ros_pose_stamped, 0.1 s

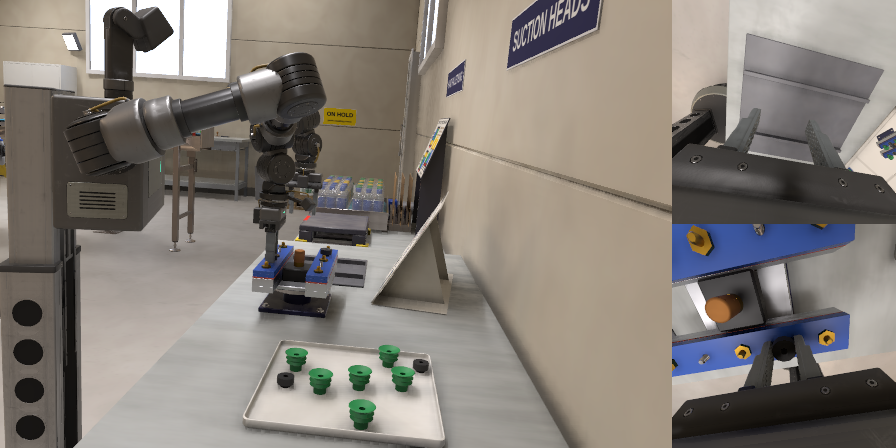R 409 -69 127, 0 -1 -100, -20 -98 1, 28. L 529 391 166, 0 0 -100, 97 -25 0, 61. Base. Camera 328 -1397 450, 17 97 -18, 98 -16 7
right_pose: {position: {x: 0.4094, y: -0.0687, z: 0.1269}, orientation: {x: 0.995, y: -0.101, z: -0.001, w: 0.003}}
right_gripper: {position: 0.0281}
left_pose: {position: {x: 0.5288, y: 0.3909, z: 0.1660}, orientation: {x: -0.789, y: -0.614, z: 0.002, w: 0.001}}
left_gripper: {position: 0.0609}
base: {forward: 0.0000, left: 0.0000, turn_left: 0.000}

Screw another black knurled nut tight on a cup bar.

right_pose: {position: {x: 0.4082, y: -0.0688, z: 0.1269}, orientation: {x: 0.932, y: -0.363, z: -0.001, w: 0.001}}
right_gripper: {position: 0.0001}
left_pose: {position: {x: 0.5283, y: 0.3905, z: 0.1664}, orientation: {x: -0.789, y: -0.614, z: 0.001, w: 0.001}}
